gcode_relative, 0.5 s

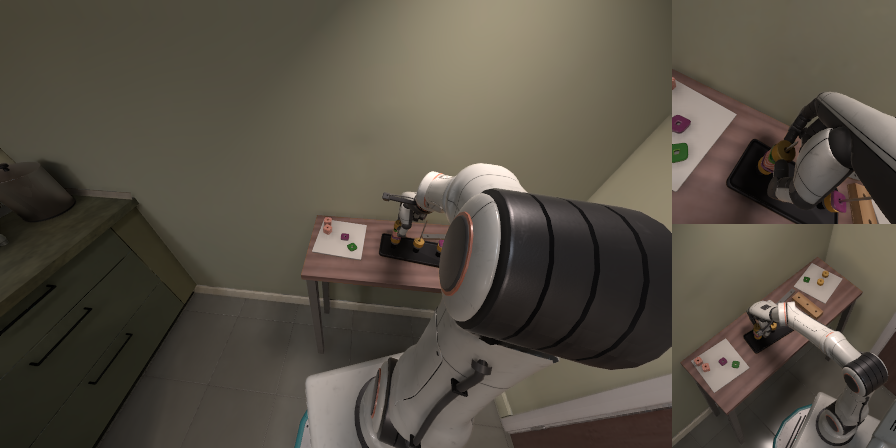R 545 -211 115, 4 8 -100, 90 -43 0, 16, tips 24 41 153, 24 94 155, 9 64 89, -14 60 80, -31 59 72. Base. Camera 21 138 683, 71 -15 -68, -21 -98 0

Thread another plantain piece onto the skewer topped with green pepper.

G91 G1 X0.2 Y0.0 Z1.2 A0.0 B0.0 C0.0 S19.8
M100 (thumb) -0.3 -5.9 0.7
M100 (index) -0.7 5.3 1.2
